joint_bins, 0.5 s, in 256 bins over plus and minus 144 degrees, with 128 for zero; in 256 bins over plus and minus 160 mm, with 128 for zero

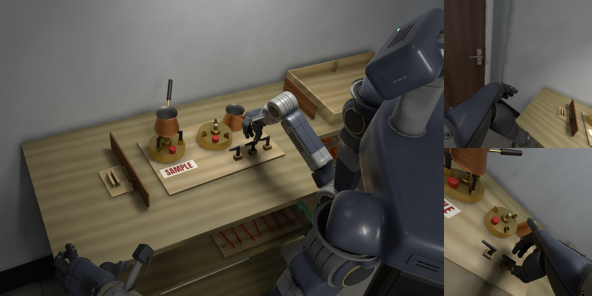R joints 38 5 -13 117 -11 -87 11, 393 -392 87, -5 -6 -100, 77 -64 0, 19, tips 15 30 125, 24 64 126, 6 64 125, -10 40 66, -21 39 60. L joints 42 32 -2 99 60 -89 10, 521 311 268, 31 -72 -62, -95 -24 -20, 96, tips 15 12 123, 21 -106 124, 4 -106 125, -13 -107 122, -28 -104 102. Torso joints 577. Base. Camera 160 736 1052, 21 -72 -67, -93 -35 8

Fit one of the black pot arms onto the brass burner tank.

127 126 128 126 126 131 129 21 128 131 127 128 124 128 128 125 128 128 128 128 128 128 127 128 128 128 128 128 128 128 255 128 128 128 128 128 128 128 128 128 128 128 128 128 128 128 128 128 128 128
